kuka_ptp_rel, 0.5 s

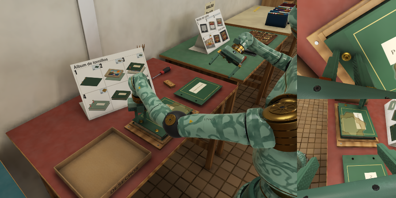R joints 30 55 -7 114 -102 92 -97, 455 -234 1028, 20 81 -55, 93 2 37, 110. L joints 74 14 -50 51 91 -120 -159, 633 197 874, 0 0 -100, -70 -71 0, 26. Torso joints 300. Base. Camera 61 764 1554, 55 -61 -57, -75 -66 -3

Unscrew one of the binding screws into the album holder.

R: PTP_REL {A1 -0.20, A2 0.03, A3 0.11, A4 0.07, A5 0.04, A6 -0.06, A7 -0.04}
L: PTP_REL {A1 0.63, A2 0.77, A3 -2.02, A4 0.68, A5 1.75, A6 0.64, A7 18.01}
L: GRIP(0.0)
